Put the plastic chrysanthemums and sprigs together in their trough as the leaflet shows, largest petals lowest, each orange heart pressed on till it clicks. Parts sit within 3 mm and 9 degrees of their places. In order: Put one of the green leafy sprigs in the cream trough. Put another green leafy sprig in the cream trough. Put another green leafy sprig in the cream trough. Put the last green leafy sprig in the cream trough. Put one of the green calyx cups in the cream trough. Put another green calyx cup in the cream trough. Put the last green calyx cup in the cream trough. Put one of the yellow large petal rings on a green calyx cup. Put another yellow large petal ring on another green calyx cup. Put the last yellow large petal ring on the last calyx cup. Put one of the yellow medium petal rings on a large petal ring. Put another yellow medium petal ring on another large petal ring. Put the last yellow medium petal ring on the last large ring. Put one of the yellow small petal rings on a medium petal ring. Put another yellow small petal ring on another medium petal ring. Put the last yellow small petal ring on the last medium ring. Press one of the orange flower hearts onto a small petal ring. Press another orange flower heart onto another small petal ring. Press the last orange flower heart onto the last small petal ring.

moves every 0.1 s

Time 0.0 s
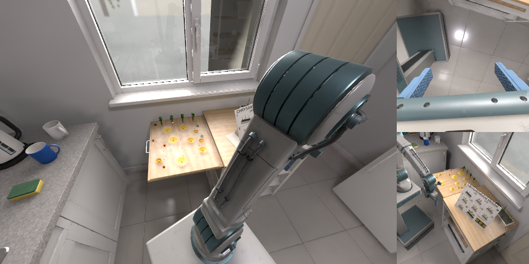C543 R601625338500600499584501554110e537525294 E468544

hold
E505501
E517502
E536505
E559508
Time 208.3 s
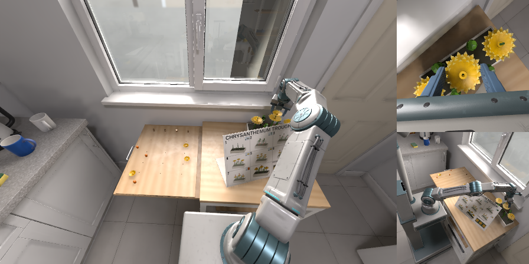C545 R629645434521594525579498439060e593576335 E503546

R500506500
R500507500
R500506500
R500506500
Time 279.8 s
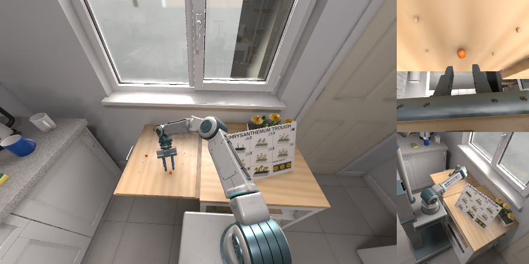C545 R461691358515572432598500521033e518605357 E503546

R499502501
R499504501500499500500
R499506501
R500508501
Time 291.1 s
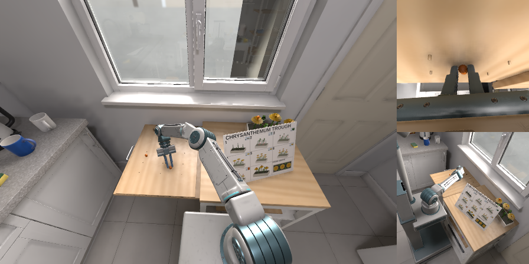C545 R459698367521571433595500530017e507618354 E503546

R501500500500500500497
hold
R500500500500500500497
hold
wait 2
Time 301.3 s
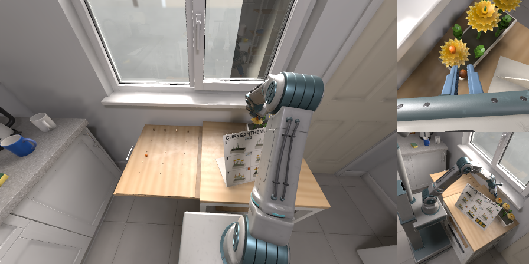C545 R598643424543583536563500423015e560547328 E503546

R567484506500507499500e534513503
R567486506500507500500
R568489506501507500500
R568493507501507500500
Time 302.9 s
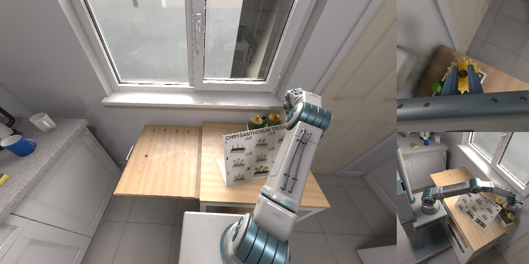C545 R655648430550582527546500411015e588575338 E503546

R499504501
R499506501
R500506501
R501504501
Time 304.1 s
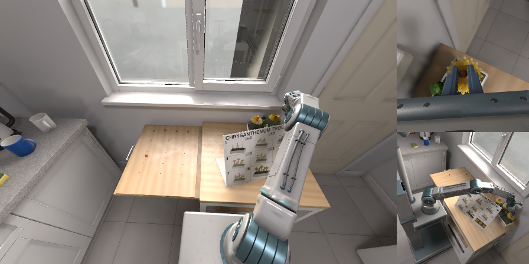C545 R655652430550582527546500411015e589577339 E503546

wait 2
R500501500500500500494
R500503500
R500505500
R500508500
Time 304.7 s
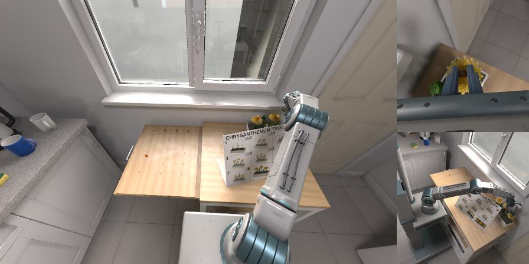C545 R655653431551582527546501411015e589578339 E503546

R500510500
R500512500
R500514500
R501516500
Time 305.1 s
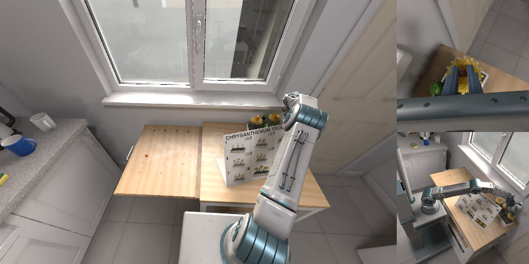C545 R656653431551581528546501411015e588578340 E503546

R501519500e506510501
R501501501499500501500e501501500
hold
hold
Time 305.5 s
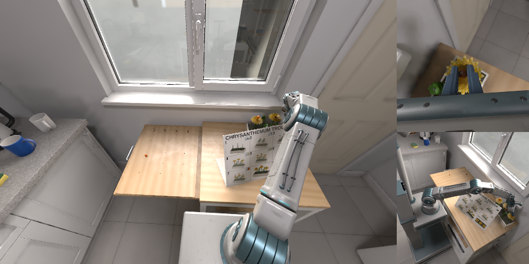C545 R655654430550582527546500411015e588578339 E503546

hold
hold
hold
R500500500500500500500
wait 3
R500500500500500500512
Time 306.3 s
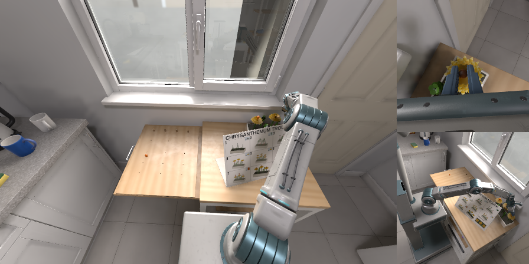C545 R655654430550582527546501411015e588578339 E503546

hold
hold
hold
R500497500
R500488500499500501500
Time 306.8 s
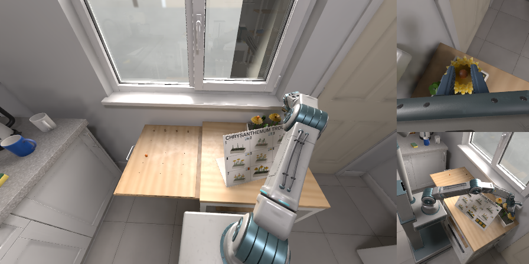C545 R655653431550582527546500411027e588578339 E503546

R498478499
R491470498500498500500
R479468497500496500500
R461474496499493501500
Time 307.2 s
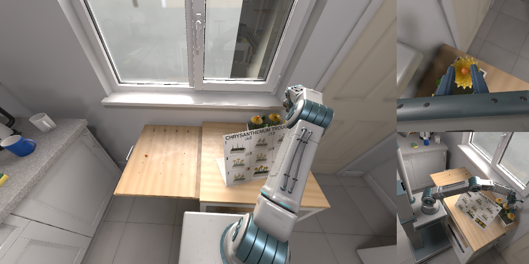C545 R653644430549583527548500412027e586570336 E503546

R447484494499490502508
R437493492499488502500
R434497492498487502500
R432501492498487502500e479473484
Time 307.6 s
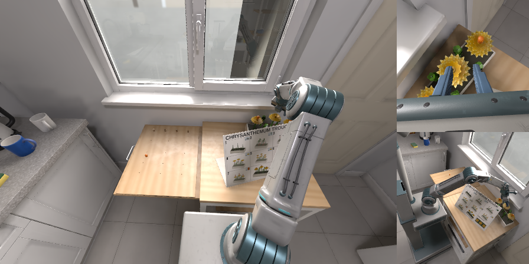C545 R630638427543584533560500420035e576554329 E503546

R432503492498487502500
R433504492498487502500
R432505493498487502500
R432506493498487502500
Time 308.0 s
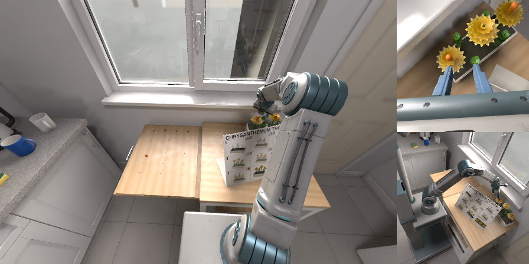C545 R602639424534586539575500433035e566546324 E503546

R433506492498486502500
R433506492497486502500
R433506493497487502500e485493496
R433507493498487501500e485495498
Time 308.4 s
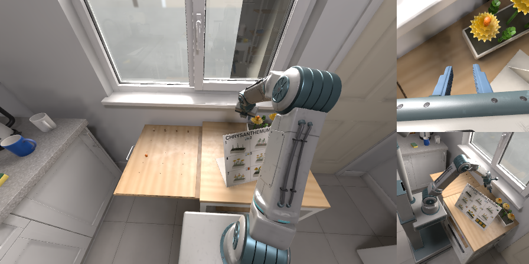C545 R570641420523588542587500452035e558541321 E503546

R433507492498487501500
R432508492498487501500
R433509492497487501500
R433510490497487501500
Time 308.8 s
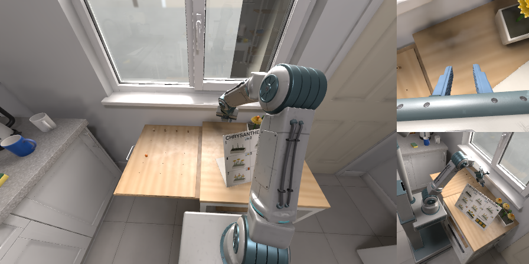C545 R545644417515589543594500467035e550540321 E503546

R434511489498487501500
R434512488498487501500
R435513488498487501500
R435514487498487501500e481508509
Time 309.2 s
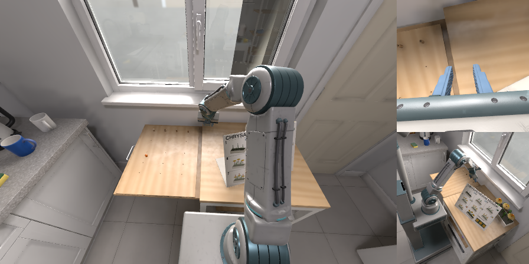C545 R514650411505591542599500487035e541542324 E503546

R435514487499487500500e480510510
R435515487499487500500e477511511
R435516487498487500500
R435516487498487500500
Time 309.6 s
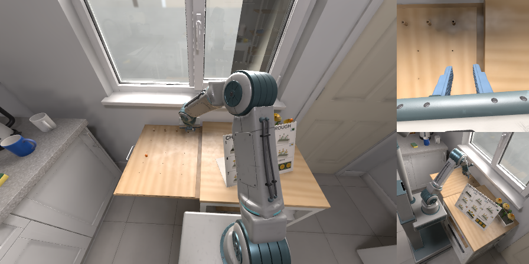C545 R486656406498592540600500506035e531546328 E503546

R435516488498487500500
R435516488498487500500
R436516488499487500500
R436517487499487500500
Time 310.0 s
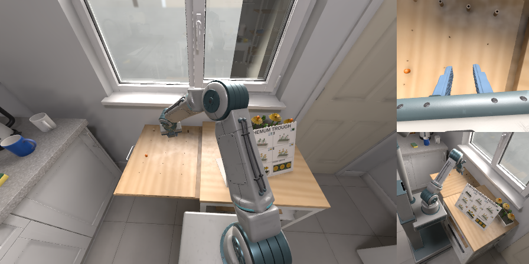C545 R459663400491593537597500525035e519555333 E503546

R436517487499487500500e472528513
R436519488498487500500
R437521488498487500500
R439524488499487500500
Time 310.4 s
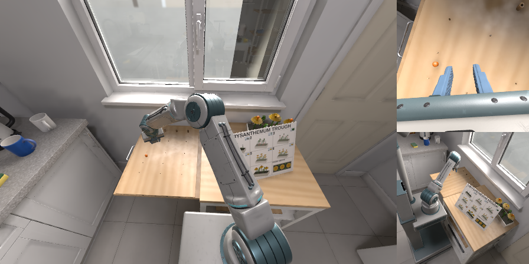C545 R432671395485594532591500543035e506568338 E503546

R446528489499489500500
R461532492499492500500
R476533496500495500500
R489527499
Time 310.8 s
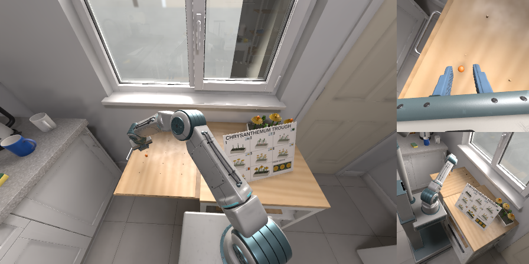C545 R416682391482594528585500553035e494583340 E503546

R497519499
R501509500
hold
hold
hold
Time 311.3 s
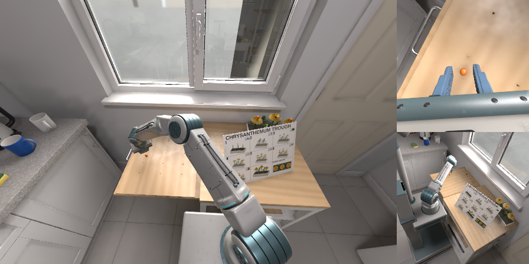C545 R414689391482594529584500554035e492586340 E503546

hold
R500509500
R500518499
R500521499
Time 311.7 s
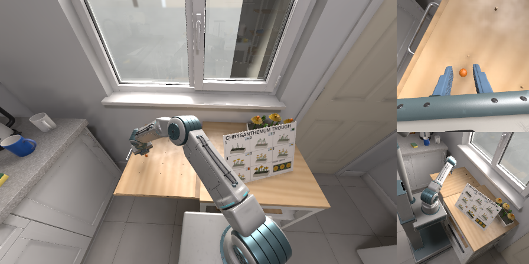C545 R414694391482594529584500554035e491589340 E503546

R500517500
R501511500
R500505500
R500501500
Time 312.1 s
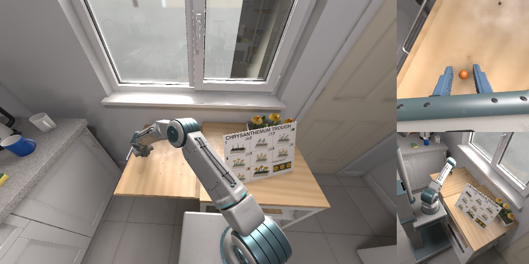C545 R414698391482594529584500554035e490592341 E503546

hold
R501500500500500500466
hold
R500500500
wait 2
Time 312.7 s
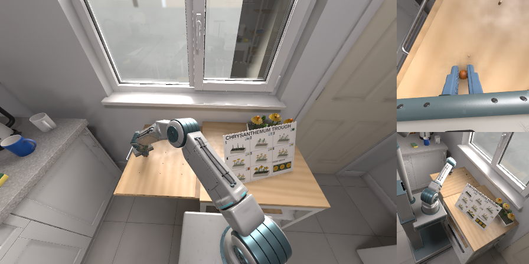C545 R414698391482594529584500554014e490592341 E503546

hold
R500490500500500500507e505495501
R503479500e509486501
R513468502500502500500e515474500
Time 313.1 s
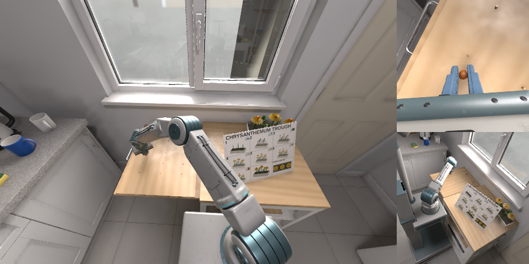C545 R415693391482594529585500553015e491589341 E503546

R525463505500504500500
R542463509500506500500
R554467511500508500500
R562472512499509500500
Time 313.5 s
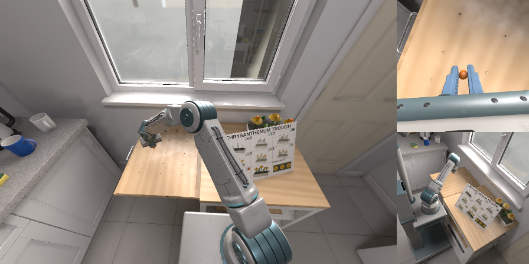C545 R430680394484594531588500547015e503573340 E503546

R564475512499510500500e540466496
R565477513500510499500e540470495
R565478512500510499500
R565479512499510500500
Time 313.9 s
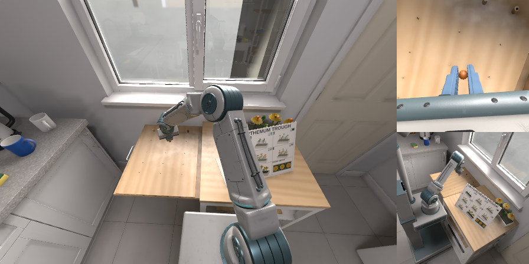C545 R460668400489594533595500532015e519559338 E503546

R565479513499510500500
R565479513500510500500
R564480513500510499500
R565480513500510499500e536485489
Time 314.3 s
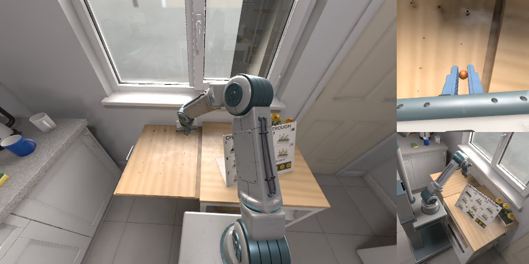C545 R487659406494594534598500518015e534550333 E503546

R565481513500510500500
R565481512500510500500
R565482512500510500500
R565482513500510500500
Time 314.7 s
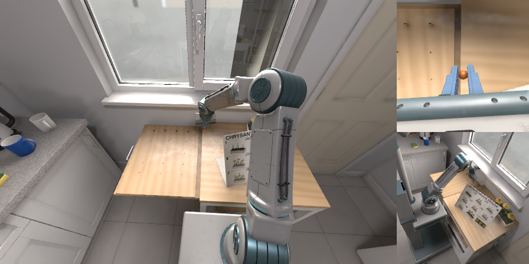C545 R515652411498594534600500504015e548545328 E503546

R566482513500510500500
R565482513500510499500e529498491
R565483512500510499500
R566484513500510500500
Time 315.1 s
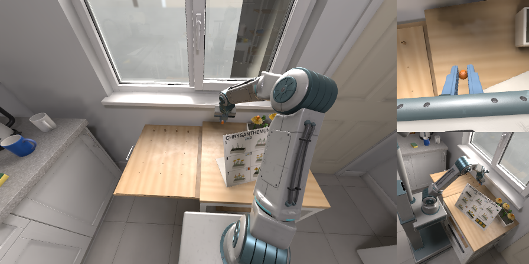C545 R542644417504594534599500489015e560544324 E503546

R566484513500510500500
R565485513500510500500
R565485512500510500500
R566485512500510500500
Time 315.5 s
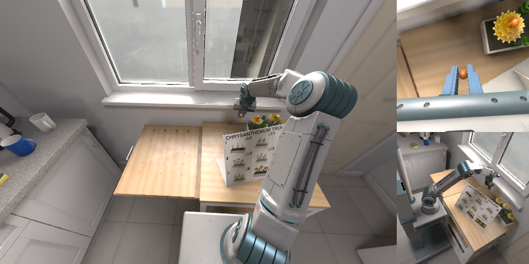C545 R570638422508594533597500475015e570546322 E503546

R567485513500510499500e524513503
R566487513500510499500
R566487513500510500500
R566487513500510500500
